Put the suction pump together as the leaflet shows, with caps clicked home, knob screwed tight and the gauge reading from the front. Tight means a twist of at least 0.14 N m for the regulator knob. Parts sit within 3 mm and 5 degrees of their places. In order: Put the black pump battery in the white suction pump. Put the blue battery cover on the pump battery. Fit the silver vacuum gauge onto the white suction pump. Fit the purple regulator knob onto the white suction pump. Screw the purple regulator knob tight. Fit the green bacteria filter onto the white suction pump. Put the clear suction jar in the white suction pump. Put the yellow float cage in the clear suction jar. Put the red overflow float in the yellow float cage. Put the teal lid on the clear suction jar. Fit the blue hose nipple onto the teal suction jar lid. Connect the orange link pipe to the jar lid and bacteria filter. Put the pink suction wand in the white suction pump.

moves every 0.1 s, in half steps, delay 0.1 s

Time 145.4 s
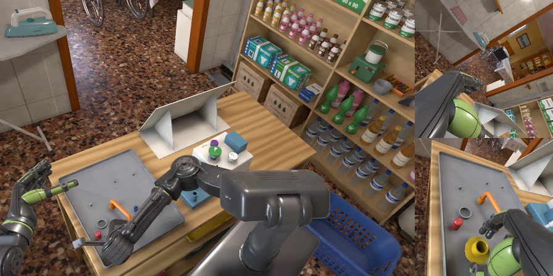C545 R461750367486599502497498600050t515514624i524580625m506579625r490540566l478539560e516693399 L437657363561500579577475441096t515512623i521394624m504394625r487393622l472396602e441699252

Rt500505500i500495500m500495500
Rt500504500i500495500m500495500
Rt500504500i500495500m500495500
Ri500495500m500495500
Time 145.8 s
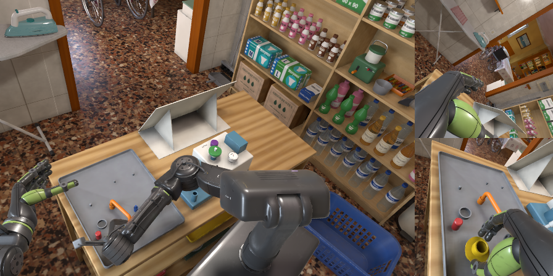C545 R461750367486599502497498600037t515520624i524573626m506573625r490540566l478539560e516693399 L436657363561500579577475441096t515512623i521394624m504394625r487393622l472396602e441699252

Rt499503500i500495500m500495500
Rt499503500i500495500m500495500
Rt500504500i500495500m500495500
Rt500504500i500494500m500495500
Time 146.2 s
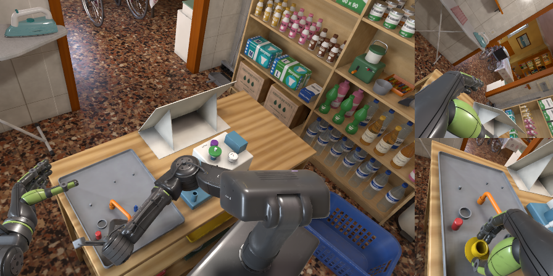C545 R461750367486599502497498600027t515524624i524567626m506566625r490540566l478539560e516693399 L437657363561500579577475441096t515512623i521394624m504394625r487393622l472396602e441699252

Rt500504500i500494500m500495500
Rt500504500i500494500m500495500
Rt500503499i500498499m500499499
Rt501510497i499496498m500497498r500500498l501500498
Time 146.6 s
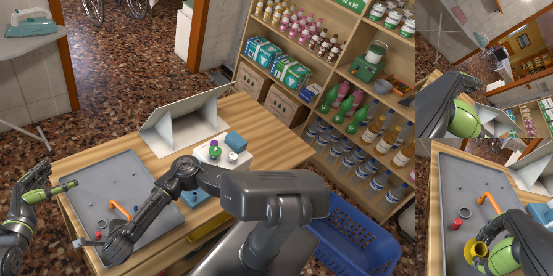C545 R461750367486599502497498600021t515526625i524562626m506562626r490540566l478539560e516693399 L437657363561500579577475441096t515512623i521394624m504394625r487393622l472396602e441699252

Rt502517495i499494497m499495497r500500497
Rt502517495i499492497m499493497l501501497
Rm500492497r500500497
R502492500m500492497r500500497l501500498
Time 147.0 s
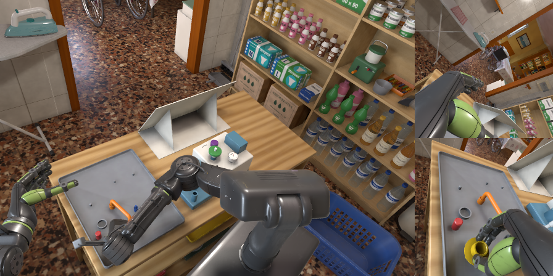C545 R461750367486599502497498600019t515528624i524562625m506562625r490540563l479540557e516693399 L436657363561500579577475441096t515512623i521394624m504394625r487393622l472396602e441699252

R502482500t501515496r500500497l500500498
R502468500r500500497l500500498
R504456501
R504452501t501516496i498492498r500501497l500501498
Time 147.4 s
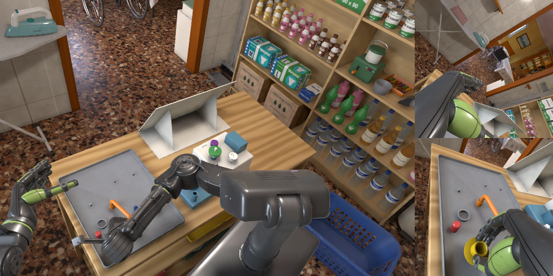C545 R461746367486599502497498600018t515528624i524562625m506562625r490540560l479540554e516691400 L436657363561500579577475441096t515512623i521394624m504394625r487393622l472396602e441699252

R502458500
R502474500
Ri498491497r499501498l500501498
hold
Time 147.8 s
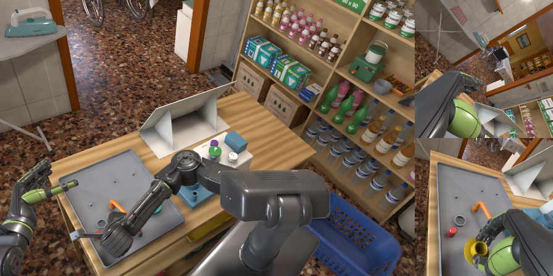C545 R461739367486599502497498600019t515528624i524562625m506562625r490541558l479541553e515688401 L437657363561500579577475441096t515512623i521394624m504394625r487393622l472396602e441699252

hold
R504476503r500502499e496476501
R507452505500500502500e495448509
R518428517499502506500e503428525
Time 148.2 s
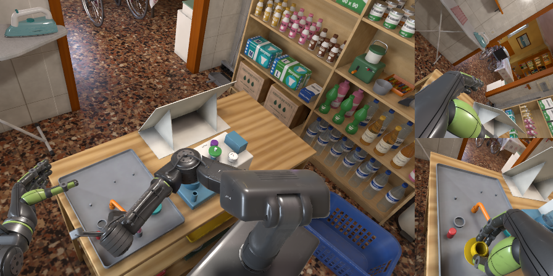C545 R461736367486599502497498600019t515528624i523562625m506562625r490542556l478542551e515686401 L436657363561500579577475441096t515512623i521394624m504394625r487393622l472396602e441699252

R529412528500504512500e515416538
R539406540500506518500e528408546
R546412547501506522500e540400548
R554422552502506518500e552390545
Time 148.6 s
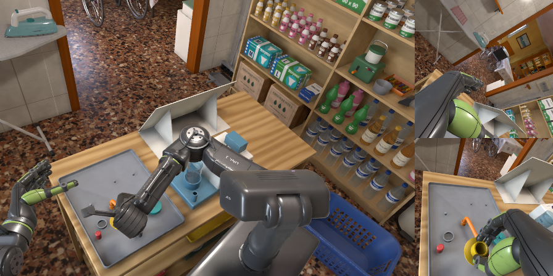C545 R467718373475597503501497600019t515528624i523562625m506562625r490543556l478542551e518669409 L436657363561500579577475441096t515512623i521394624m504394625r487393622l472396602e441699252

R557428558502506512500e562386536
R558436562503508504500e571388530
R560442564504508499500e576396520
R563450569505508495500e585402513
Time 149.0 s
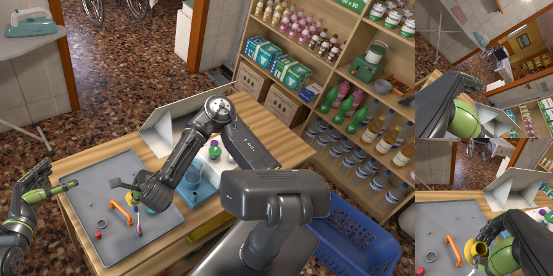C545 R478704386468594507506495600019t515528624i523562625m506562625r490543556l478542551e532645417 L437657363561500579577475441096t515512623i521394624m504394625r487393622l472396602e441699252

R567458571505508495500e588424518
R569464574504510497500e587460528
R569472576506510497500e584486535
R570484578507508495500e584502537
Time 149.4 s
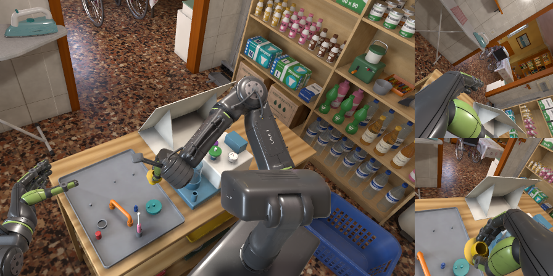C545 R492695402471595512512491599019t515528624i523562625m506562625r490543556l478542551e551629422 L437657363561500579577475441096t515512623i521394624m504394625r487393622l472396602e441699251

R571490576507508495500e584508535
R571500576507510495500e584516533
R571508576505510495500e585524527
R569518576499510492500e589532528
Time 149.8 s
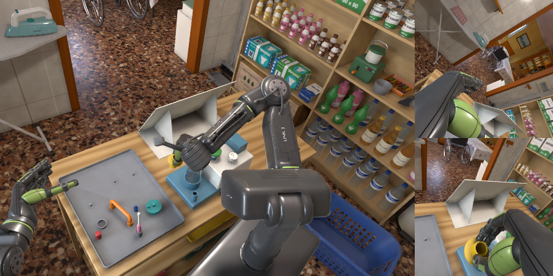C545 R507694419475595518518486597019t515528624i523562625m506562625r490543556l478542551e570631430 L437657363561500579577475441096t515512623i521394624m504394625r487393622l472396602e441699251

R565528573491508489500e588540524
R559542570482506485500e584548521
R550550561478506487500e570556517
R535546539485504492500e545550514
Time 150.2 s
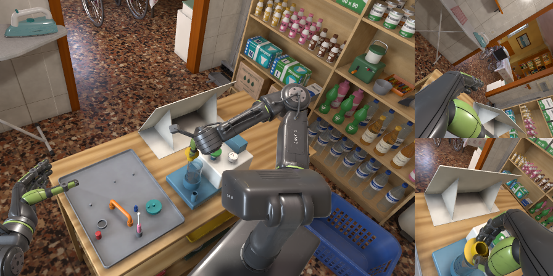C545 R519700432483598512521492597019t515528624i523562625m506562625r490543556l478542551e589639435 L437657363561500579577475441096t515512623i521394624m504394625r487393622l472396602e441699251

R520540519492502497500e523534509
R507530505e503516504
R502524498
R501526496
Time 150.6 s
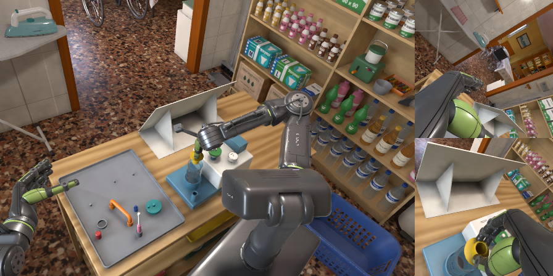C545 R524710438487599504523499597019t515528624i523562625m506562625r490543556l478542551e596647437 L437657363561500579577475441096t515512623i521394624m504394625r487393622l472396602e441699251

R500530498
R502528500
R502520498
R502510498
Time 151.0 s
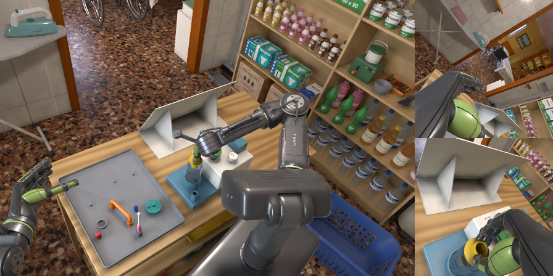C545 R524716438487599504523499597019t515528624i523562625m506562625r490543556l478542551e594649438 L437657363561500579577475441096t515512623i521394624m504394625r487393622l472396602e441699251

R502502498
hold
hold
R504506497502500502500
R505514495
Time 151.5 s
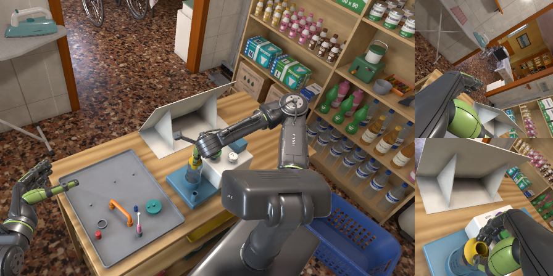C545 R524718438487599504523499597019t515528624i523562625m506562625r490543556l478542551e594650438 L437657363561500579577475441096t515512623i521394624m504394625r487393622l472396602e441699251

R505512495502500502500
R503506496
R502506498
R502508498t500516495m500493497
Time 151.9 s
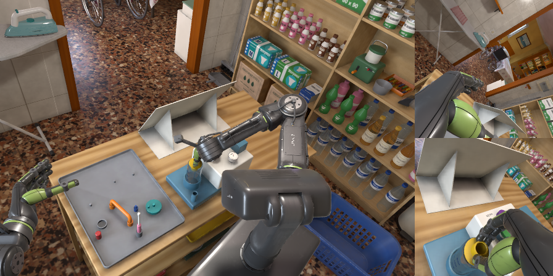C545 R525720437486599505523498597019t515528624i523562625m506562625r490543556l478542551e594652438 L437657363561500579577475441096t515512623i521394624m504394625r487393622l472396602e441699251

R502508498
R502508498
hold
hold
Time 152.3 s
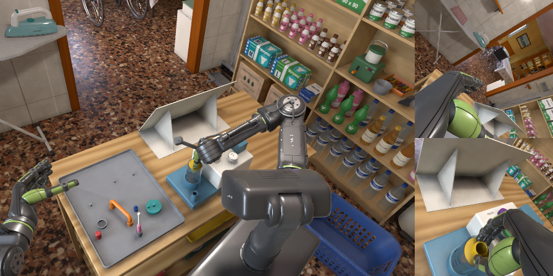C545 R525722437486599505523498597019t514528624i523562625m506562625r490543556l478542551e593653439 L437657363561500579577475441096t515512623i521394624m504394625r487393622l472396602e441699251

hold
R502500500t501508498i499496499m500496499
R502498500t501500500i500499500m500499500
R502486498t500498500i500502500m500502500
R500470498t500496500i500504500m500504500e499482494
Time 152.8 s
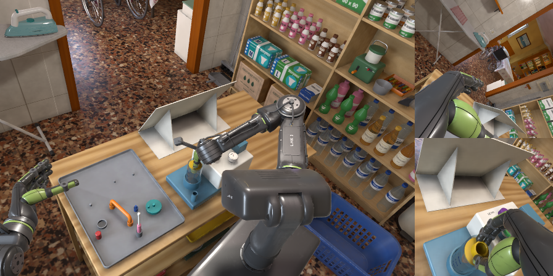C545 R525723437486599505523498597020t514527624i523562625m506563625r490543556l478542551e593653439 L437657363561500579577475441096t515512623i521394624m504394625r487393622l472396602e441699251

R500458498t500494500i500509500m500509500r500499502l500499501
R502452498i500509500m500508500r500497503l501497503
R504456499t501498500i500506500m500505500r500498506l501498505
R502464500i500502500r500499504l500499503
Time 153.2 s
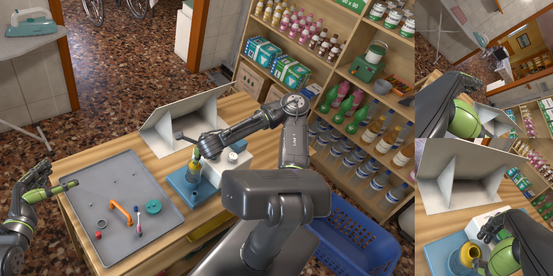C545 R525715437486599505523498597033t514521624i524570625m506570625r490542557l478540552e595649437 L437657363561500579577475441096t515512623i521394624m504394625r487393622l472396602e441699251

R500480500r500500503l500500502
Rr500500502l500500502
Rr500500502
R502498500r500500502
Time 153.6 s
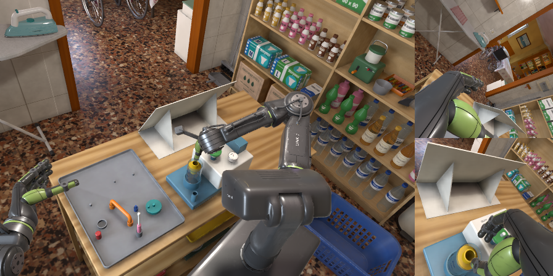C545 R525710437486599505523498597035t515521624i524572625m506572625r490540562l478539556e596648437 L437657363561500579577475441096t515512623i521394624m504394625r487393622l472396602e441699251

R502496498t500496500i500504500m500504500r500500502l501500502
R493484491502496500500r500500502
R482474481506490501500r500500502
R468472467514484502500l500500501
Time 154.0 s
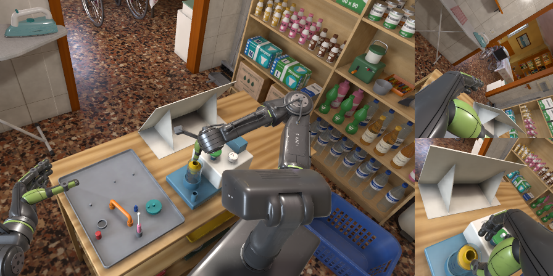C545 R523709436485599506521497598041t515518624i524575626m506575625r490541565l479539559e595647437 L437657363561500579577475441096t515512623i521394624m504394625r487393622l472396602e441699251

R457474456522480505500e442468496
R444480448523476509500e426466492
R437486443519474511500e421472489
R432494438511472508500e419482487
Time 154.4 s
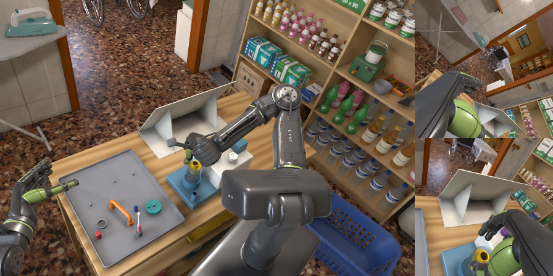C545 R513704427479596518506483598043t515518624i524576625m506576625r490540566l479539559e584641436 L437657363561500579577475441096t515512623i521394624m504394625r487393622l472396602e441699251

R430500436503470504500e421488483
R428508436500470502500e422494482
R426512436500472502500e420500481
R428518438500472502500e422508478
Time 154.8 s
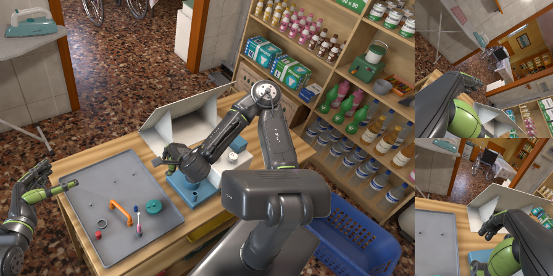C545 R497705414473595516485480597043t515518624i524576625m506576625r490540566l479539559e566638432 L437657363561500579577475441096t515512623i521394624m504394625r487393622l472396602e441699251

R428524438502472502500e423512476
R431530440502474502500e425520474
R433534441502474502500e431522475
R435538443502474502500e435526473
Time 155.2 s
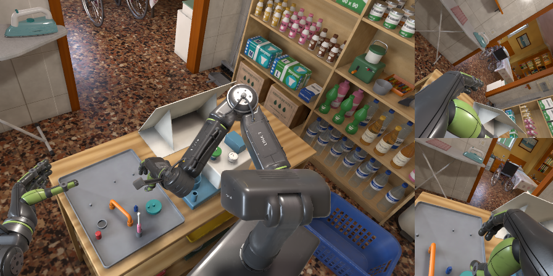C545 R480711400470595511467479592043t515518624i524576625m506576625r490540566l479539559e549640427 L436657363561500579577475441096t515512623i521394624m504394625r487393622l472396602e441699251

R435542445502474502500e437530471
R437546445502474502500e441552476
R438550447502476498500e446566481
R442554452501478490500e451554475
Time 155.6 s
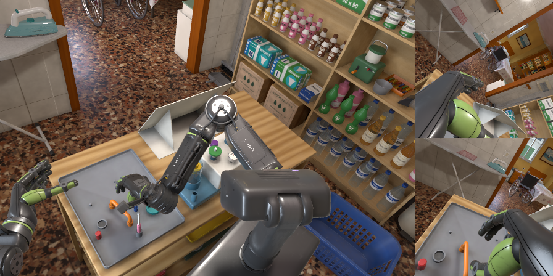C545 R465721388468595507450477583043t515518624i524576625m506576625r490540566l479539559e535647421 L436657363561500579577475441096t515512623i521394624m504394625r487393622l472396602e441699251

R443554458500478482500e452534463
R450552463499480476500
R458548468498484471500
R461548473500484472500
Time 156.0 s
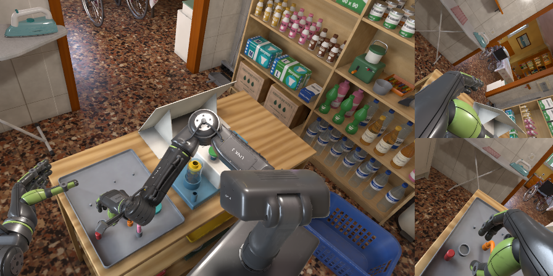C545 R454733378482598503435486575043t515518624i524576625m506576625r490540566l479539559e524656414 L436657363561499579577475441096t515512623i521394624m504394625r487393622l472396602e441699251

R467552475501486474500e468560469
R478548483500490484500e480572483
R489540492e491560493
R498522498e497536496
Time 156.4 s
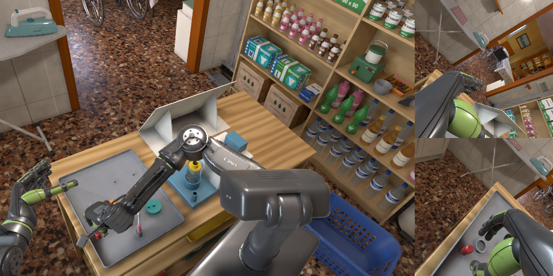C545 R447744374498600502428498569043t515518624i524576625m506576625r490540566l479539559e518667408 L436657363561500579577475441096t515512623i521394624m504394625r487393622l472396602e441698251

hold
hold
hold
R499510506e502522500
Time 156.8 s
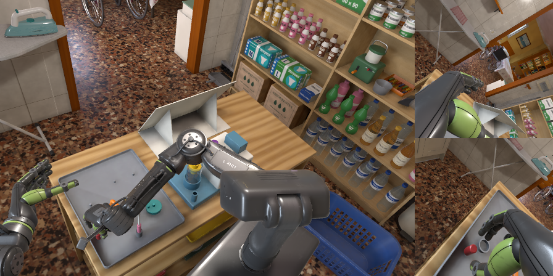C545 R447745373498600502428497569043t515518624i524576625m506576625r490540566l479539559e518671408 L437657363561500579577475441096t515512623i521394624m504394625r487393622l472396602e441699252

R496522512e505540505
R498534514500500500500e509556505
R501542510e508558501
R501534506e504540497
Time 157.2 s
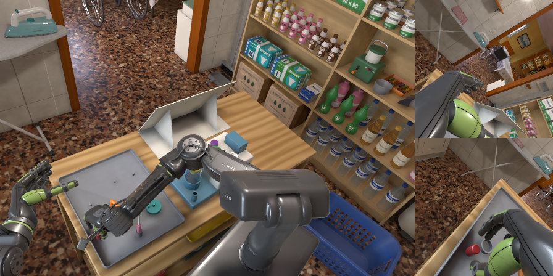C545 R446751375498600502428497569043t515518624i524576625m506576625r490540566l479539559e519679409 L436657363561500579577475441096t515512623i521394624m504394625r487393622l472396602e441699252

R502528502
R502514500
hold
hold
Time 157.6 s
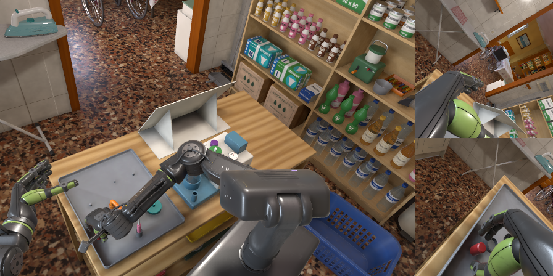C545 R446757376498600502428497569043t515518624i524576625m506576625r490540566l479539559e520685408 L437657363561500579577475441096t515512623i521394624m504394625r487393622l472396602e441699251

hold
Rt500505500i500495500m500495500
hold
Ri500495500m500495500
Rt500503500i500495500m500495500
Rt500503500i500495500m500495500
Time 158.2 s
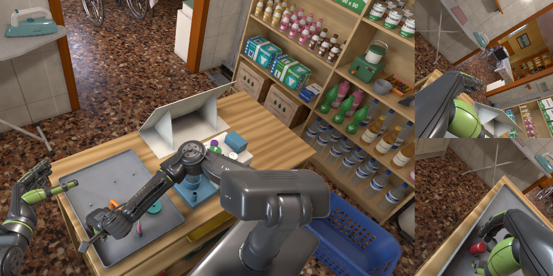C545 R446756376498600502428497569034t515522624i524571625m506571625r490540566l479539559e520685409 L437657363561500579577475441096t515512623i521394624m504394625r487393622l472396602e441699251

Rt500503500i500495500m500495500
Rt500503500i500494500m500495500
Rt500503500i500494500m500495500
Rt500504500i500494500m500495500
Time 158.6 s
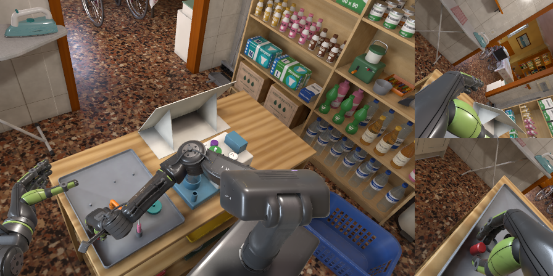C545 R446756376498600502428497569025t515525624i524565626m506565625r490540566l479539559e520685409 L437657363561500579577475441096t515512623i521394624m504394625r487393622l472396602e441699251

Rt500504500i500494500m500495500
Rt500504500i500494500m500495500
Rt500504500i500494500m500495500
Rt500499500i500497500m500495500
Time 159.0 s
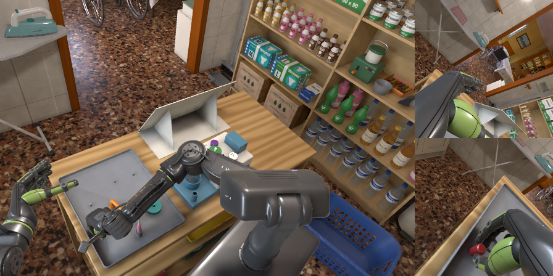C545 R446756376498600502428497569014t515529624i524558626m506559625r490540566l479539559e520685409 L437657363561500579577475441096t515512623i521394624m504394625r487393622l472396602e441699251

Rt500504499i499497499m500499499
Rt501510498i499496498m500497498r500500498l500500498
Rt501516496i499495497m500496497r500500497l501500497
R504494501
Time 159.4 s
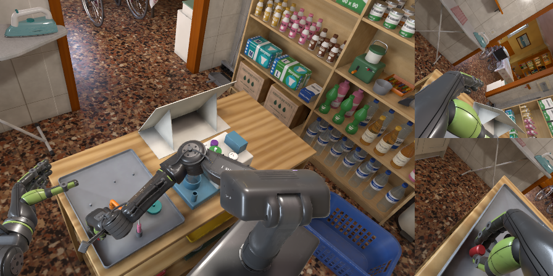C545 R446756376498600502428497569013t515529624i524556626m506557625r490541565l479539559e520685409 L437657363561500579577475441096t515512623i521394624m504394625r487393622l472396602e441699251

R504488501i498492497m499493497r500500497l501501497
R502474500i498492498r500500497
R502462500l500500498
R502454500r500500497l500500498
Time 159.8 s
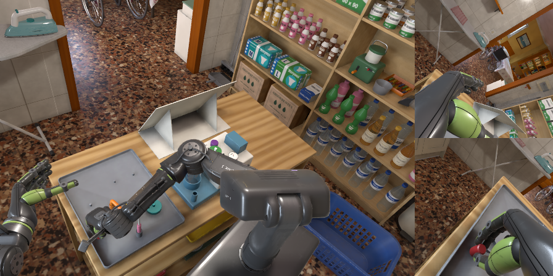C545 R446754376498600502428497569011t515530624i524556625m506557625r490540561l479540555e520684409 L436657363561500579577475441096t515512623i521394624m504394625r487393622l472396602e441699251

R502454500
R502464500t502512497i499494498m500494498r500501497l500501498
Rt502510497m500495498l500501498
hold
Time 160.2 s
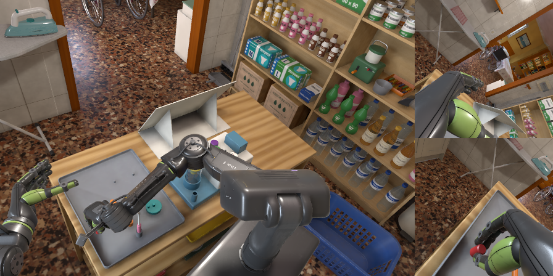C545 R446746376498600502428497569011t515530624i524556626m506557625r490541558l479540553e520679410 L437657363561500579577475441096t515512623i521394624m504394625r487393622l472396602e441699251

Rr499501499l500501499
Rl500501499
R504486501
R508464503t501510498r500501499e499472504
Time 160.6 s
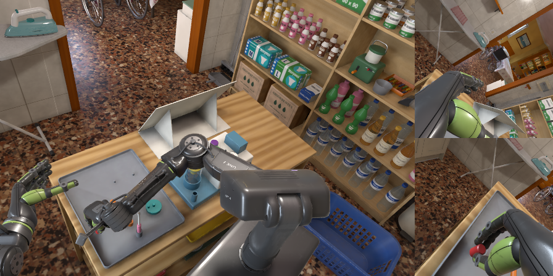C545 R446745376498600502428497569011t515530624i524556626m506557625r490542557l478541551e520679410 L436657363561500579577475441096t515512623i521394624m504394625r487393622l472396602e441699251

R517442510501500506500e512462520
R534428521502500518500e536464545
R546426532502500529500e551468557
R554438537503500535500
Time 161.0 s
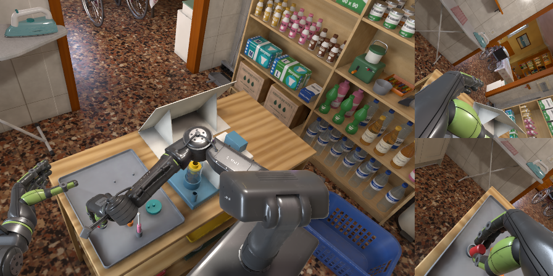C545 R449735378492600502428492569011t515530625i524555626m506557625r490543556l478542551e524673416 L436657363561499579577475441096t515512623i521394624m504394625r487393622l472396602e441699252

R563448543506500531500t501513497
R572450550507500523500t501514496i498493497m500494497
R577454557506500513500e582472553
R581458561506500503500e587466546
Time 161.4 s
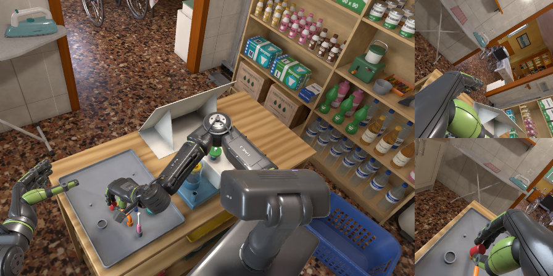C545 R461722388470595506431474568011t515530625i524556626m506557625r490543556l478542551e539668428 L437657363561500579577475441096t515512623i521394624m504394625r487393622l472396602e441699251

R582462563506502497500t502514496e593468543
R584470564507502495500e598474535
R584470566507502495500e607478530
R584476566507500495500e616486524
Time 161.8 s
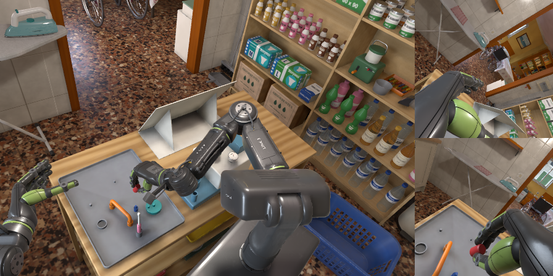C545 R478715401469595511432470567011t515530624i524556626m506557625r490543556l478542551e559662437 L437657363561500579577475441096t515512623i521394624m504394625r487393622l472396602e441699251

R584480566507500495500t502512497i499494498e623492516
R584482566507502493500t501510497i499495498m500495498e622496506
R584484564507502493500e628502497
R584488566505502493500e631514485
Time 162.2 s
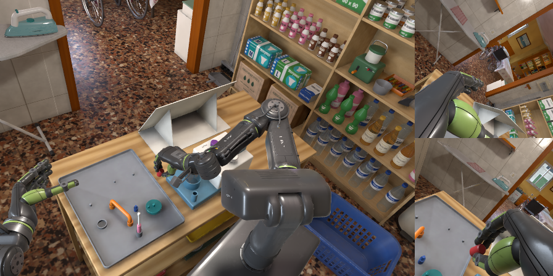C545 R496710416473595516431469566011t515530625i524556626m507557625r490543556l478542551e585660441 L437657363561500579577475441096t515512623i521394624m504394625r487393622l472396602e441699251

R580492563500502488500t501511497m499495498e622514476
R575498560491502479500t501512497i499494498
R563504557481500473500
R550510547477500475500t502514496i499493498m500494497
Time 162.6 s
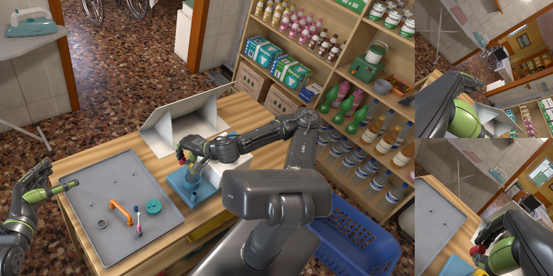C545 R514709429483597516430477567011t515530624i524556625m506557625r490543556l478542551e611662436 L437657363561500579577475441096t515512623i521394624m504394625r487393622l472396602e441699251

R540518536480500481500i498493498m500493497
R529524524487500488500
R519522513t501510497i498495498m499495498
hold
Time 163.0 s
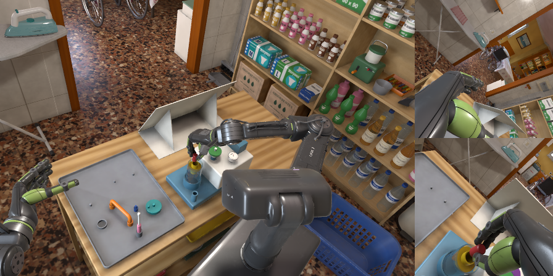C545 R523713437497600501427497569011t515530624i524556626m507557625r490543556l478542551e619665432 L437657363561500579577475441096t515512623i521394624m504394625r487393622l472396602e441699252

R502502498
hold
hold
hold
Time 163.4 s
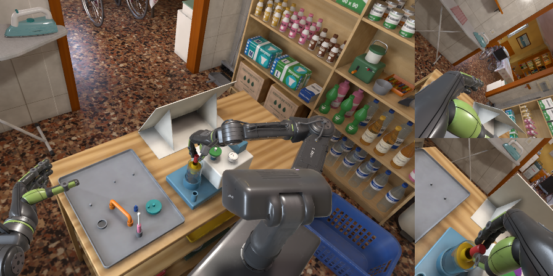C545 R524715438497600501427497569011t515530624i524556626m506557625r490543556l478542551e620665432 L437657363561500579577475441096t515512623i521394624m504394625r487393622l472396602e441699251

hold
hold
R501498496
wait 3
R503500496
R503502492
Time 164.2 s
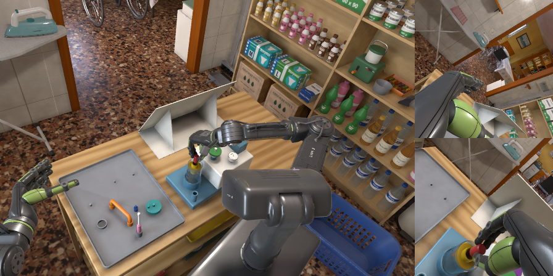C545 R524715438497600501427497569011t515530624i524556626m506557625r490543556l478542551e620665432 L437657363561500579577475441096t515512623i521394624m504394625r487393622l472396602e441699251

R503504494
R503506496
R502508498
R502508498
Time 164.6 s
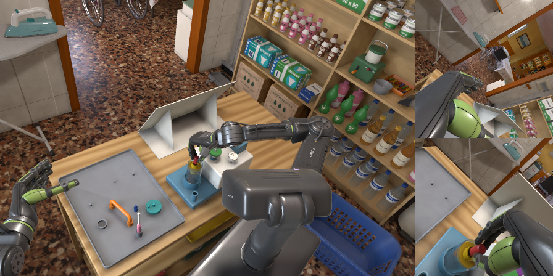C545 R524716437497600501427497569011t515530624i524556626m506557625r490543556l478542551e620666432 L437657363561500579577475441096t515512623i521394624m504394625r487393622l472396602e441699251

R502508498
R500508498
hold
hold
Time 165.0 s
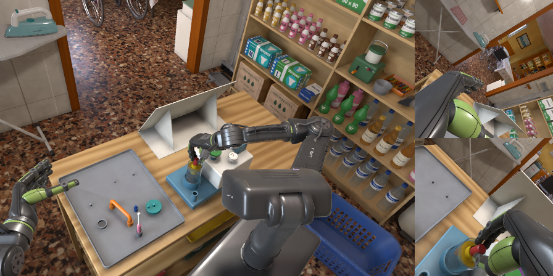C545 R524718437498600501427497569011t515530624i524556626m506557625r490543556l478542551e620666432 L437657363561500579577475441096t515512623i521394624m504394625r487393622l472396602e441699251

hold
R502502498
R502508498
R502510498
